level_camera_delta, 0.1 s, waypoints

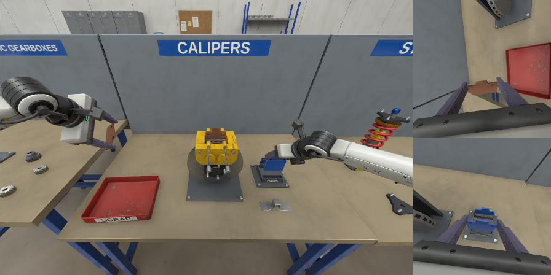R 317 454 501, 0 76 64, 100 0 0, 84. L -341 299 454, 0 75 66, 7 66 -75, 83. Base. Camera 1368, 0 57 82, 100 0 0

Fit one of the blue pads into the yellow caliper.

R485460499499500500490 L478522494499514513490 B500500500
